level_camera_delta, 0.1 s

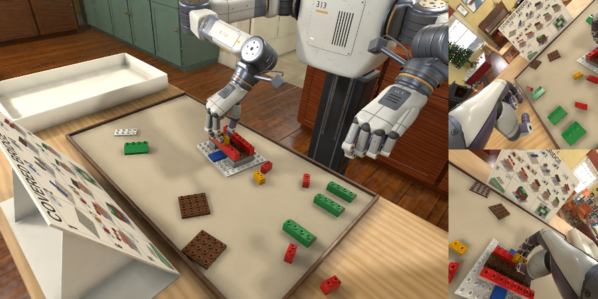R 9 441 667, -1 100 -1, -86 -1 -52, 10, tips 15 32 125, 24 57 126, 7 58 125, -10 43 56, -22 42 51. L 267 338 457, 0 100 0, 83 0 55, 15, tips 17 -26 106, 17 -68 108, 6 -43 74, -10 -40 66, -22 -39 59. Base. Camera 519, 2 59 81, 100 -3 0

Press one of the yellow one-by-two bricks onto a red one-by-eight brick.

R499503499500500500490t502518494i498492497m499493497r500499500l501500500 L500500499500500500501t500500500i500500500m500500500r500499500l500500500
